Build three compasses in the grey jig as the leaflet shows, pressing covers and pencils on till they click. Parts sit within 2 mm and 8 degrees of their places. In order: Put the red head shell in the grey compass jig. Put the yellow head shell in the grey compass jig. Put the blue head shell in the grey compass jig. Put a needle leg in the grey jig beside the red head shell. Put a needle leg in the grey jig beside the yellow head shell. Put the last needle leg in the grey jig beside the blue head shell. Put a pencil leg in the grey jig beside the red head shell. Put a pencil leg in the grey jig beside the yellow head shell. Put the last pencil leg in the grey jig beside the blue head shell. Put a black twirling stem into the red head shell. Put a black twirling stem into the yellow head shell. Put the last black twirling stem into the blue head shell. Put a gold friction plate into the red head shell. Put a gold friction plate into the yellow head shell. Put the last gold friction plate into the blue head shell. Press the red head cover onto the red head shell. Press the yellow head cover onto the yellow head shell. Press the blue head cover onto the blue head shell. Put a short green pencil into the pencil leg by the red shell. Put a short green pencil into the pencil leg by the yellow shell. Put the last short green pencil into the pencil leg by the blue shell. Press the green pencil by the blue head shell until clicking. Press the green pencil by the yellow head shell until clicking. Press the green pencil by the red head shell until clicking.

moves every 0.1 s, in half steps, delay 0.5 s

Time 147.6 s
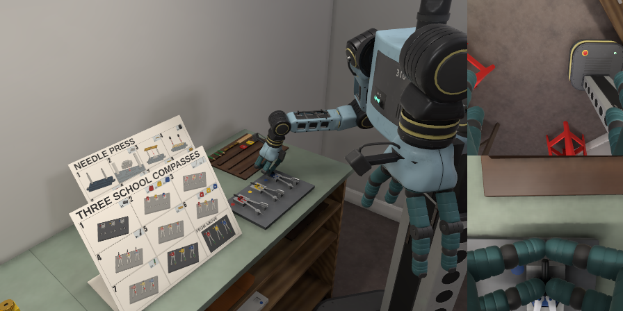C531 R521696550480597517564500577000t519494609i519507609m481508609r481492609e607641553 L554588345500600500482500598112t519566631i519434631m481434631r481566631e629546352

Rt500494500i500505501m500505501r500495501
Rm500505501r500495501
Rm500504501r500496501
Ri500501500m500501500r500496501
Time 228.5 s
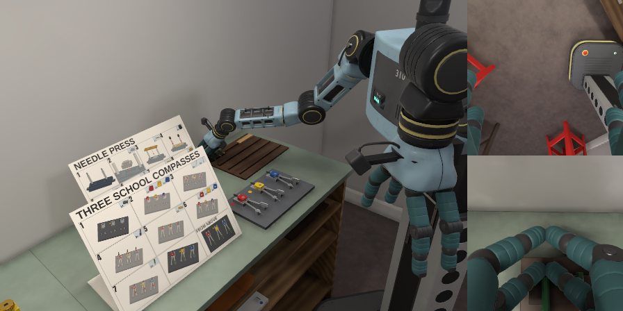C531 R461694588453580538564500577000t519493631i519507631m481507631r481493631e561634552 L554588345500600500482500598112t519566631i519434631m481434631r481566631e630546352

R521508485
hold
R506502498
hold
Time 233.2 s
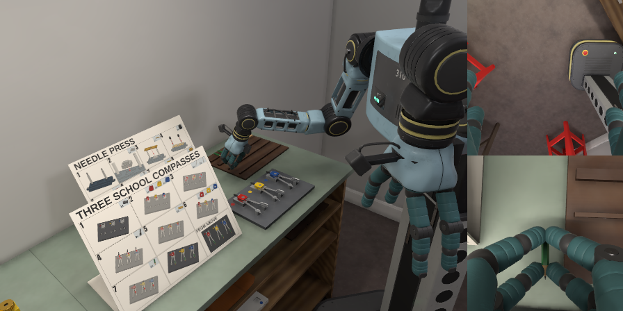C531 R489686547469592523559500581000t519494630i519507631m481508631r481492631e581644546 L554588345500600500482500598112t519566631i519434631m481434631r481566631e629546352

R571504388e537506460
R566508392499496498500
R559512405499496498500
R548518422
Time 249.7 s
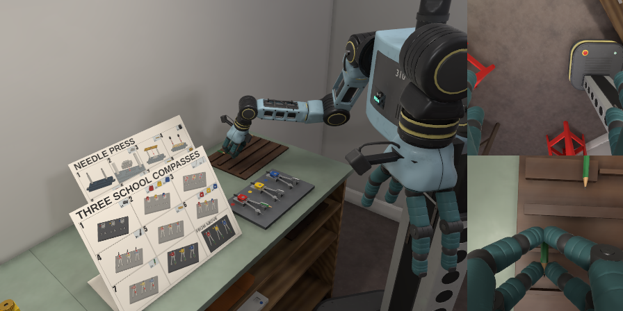C531 R491686567469592523559499581000t519493630i519505631m481507631r481492632e584640557 L555588345500600500482500598112t519566631i519434631m481434631r481566631e630546352

R595502386499498498500i500496498e567500466
R594502387499496498500e565496465
R591506393e560494466
R581512406e553494470
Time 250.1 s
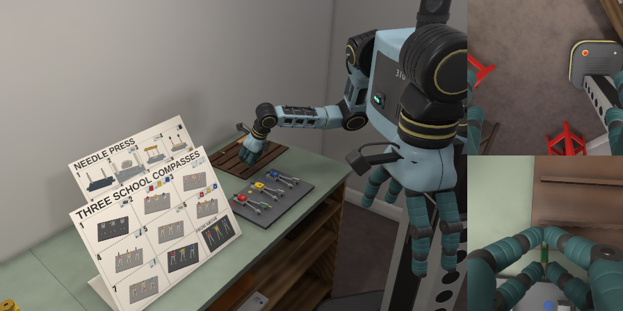C531 R506686549469592522557500582000t519493631i519505631m481507631r481492632e597643552 L554588345500600500482500598112t519566631i519434631m481434631r481566631e629546352

R569518420e544494475
R550522444t500502499
R534524462497498500500
R518522480
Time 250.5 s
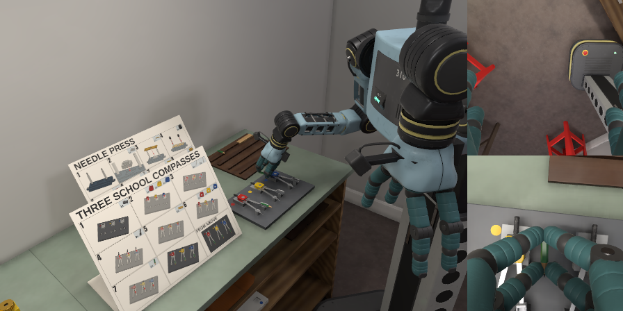C531 R520686531469592522556499583000t519493631i519505631m481507631r481492632e609643547 L554588345500600500482500598112t519566631i519434631m481434631r481566631e629546352

R509516492
R504510499
R503504500500500500500
R501502502
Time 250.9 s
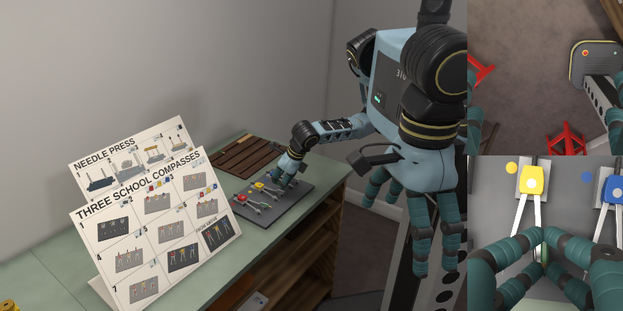C531 R532688517469593521555499583000t519493631i519505631m481507631r481492632e616642543 L555588345500600500482500598112t519566631i519434631m481434631r481566631e629546352

hold
hold
Ri500497498
hold
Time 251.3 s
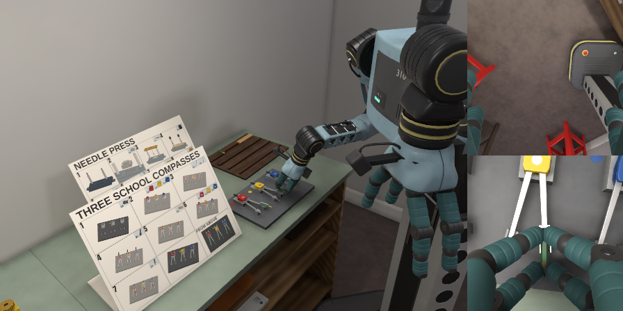C531 R534691515469593520555500584000t519492631i519505631m481507631r481492632e618641542 L555588345500600500482500598112t519566631i519434631m481434631r481566631e629546352

R501500504
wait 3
R500502503
R500504503500498500500
R500506503
R501508502
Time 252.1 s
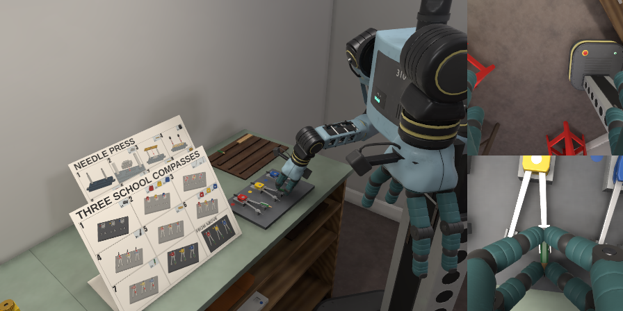C531 R534692515469593521555500584000t519493631i519506631m481507631r481492632e618641542 L555588345500600500482500598112t519566631i519434631m481434631r481566631e629546352

R501510502
R501510502
Rt500499499i500500499m500497498r500503498
Rt500494500i500506500m500503499r500498499
Rt500491501i500510501m500507500r500495500
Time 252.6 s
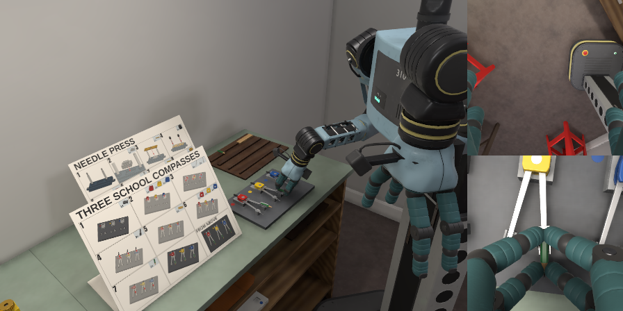C531 R534692515469593521554500584000t519493631i519506631m481507631r481492632e617641542 L555588345500600500482500598112t519566631i519434631m481434631r481566631e629546352

Ri500509501m500507500r500495500
Rt500496500
Rt500499500i500502500
Rt500501500m500501500
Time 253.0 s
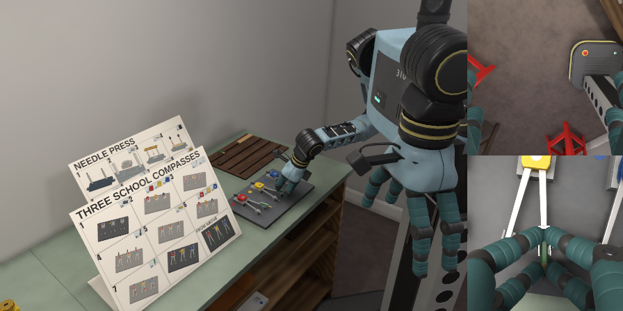C531 R534694515469593520554500584000t519492630i519506631m481507631r481491632e618641542 L555588345500600500482500598112t519566631i519434631m481434631r481566631e629546352

hold
Ri500499500
hold
Rt500501500
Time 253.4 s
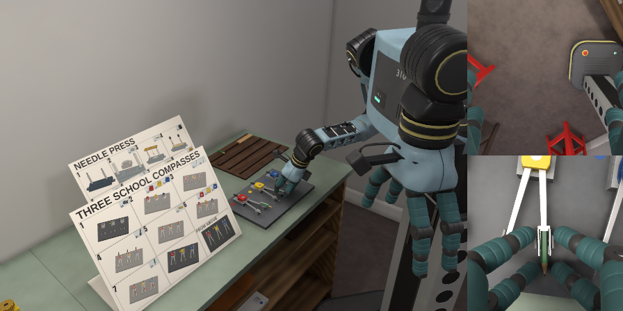C531 R534694515469593520554500584015t519484631i519515631m481514631r481486631e618641542 L555588345500600500482500598112t519566631i519434631m481434631r481566631e629546352

hold
R501492502
R501478502
R491464515
R475458539501502502500e484502515
R452462568503502503500e472504526
R434474590502504506500e463504533
R423486604504504507500e458504534
R418492611504506507500e454502535
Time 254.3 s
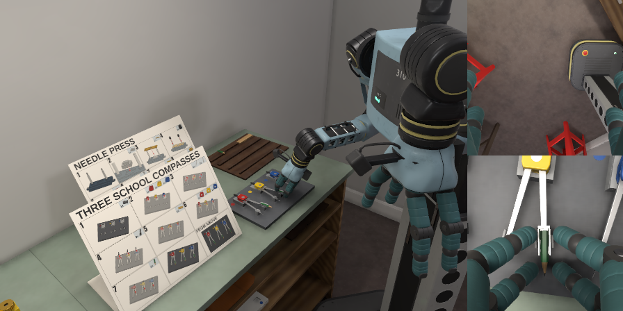C531 R534693515469593520554500584013t519486631i519515631m481514631r481486631e618641542 L555588345500600500482500598112t519566631i519434631m481434631r481566631e629546352

R417496614506504508500e451500535
R416496615506504508500e448498535
R416498615506504508500e447496533
R416498615505506509500e444496533
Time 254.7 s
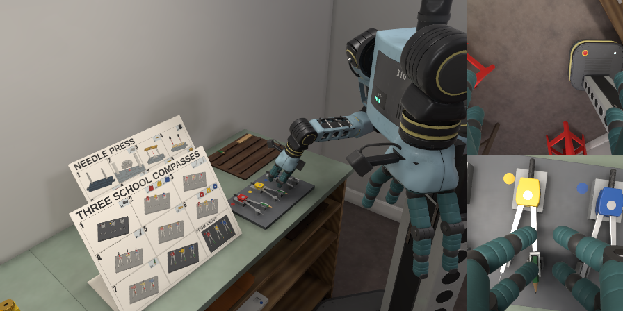C531 R528687523468592521555500584012t519486631i519515631m481514631r481486631e614642545 L555588345500600500482500598112t519566631i519434631m481434631r481566631e629546352

R417498614505506509500e443494531
R417496614e440492531
R417496614506504508500e436488529
R417498614506504508500e433486526
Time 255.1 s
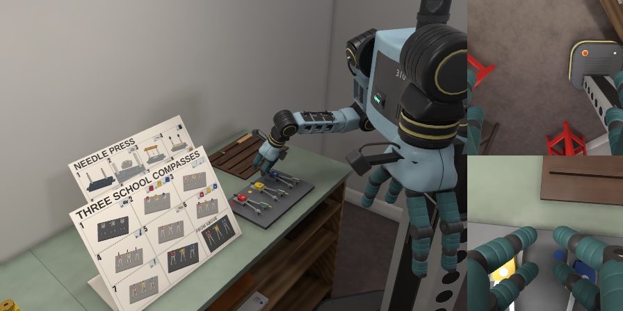C531 R514686541465590524557500582012t519486631i519515631m481514631r481486631e606642551 L554588345500600500482500598112t519566631i519434631m481434631r481566631e629546352

R417498614506504508500e432482524
R417498614505504509500e428480523
R419498613505504509500e424476521
R420502611506506508500e420474516
